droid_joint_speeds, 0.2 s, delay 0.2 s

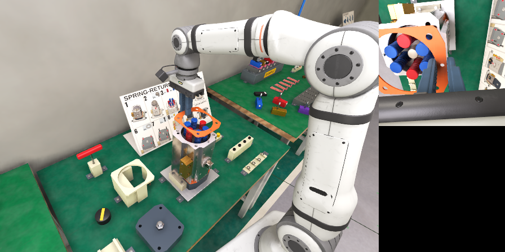R joints -9 12 97 0 76 -92, 518 70 1044, -8 -1 -100, 98 18 -8, 14. Torso joints 393. Base. Camera 59 390 1451, 61 -46 -65, -54 -84 8

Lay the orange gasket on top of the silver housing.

[0.00, 0.03, 0.07, 0.00, -0.09, 0.00, 0.92, 0.000, 0.000, 0.000, 0.00]
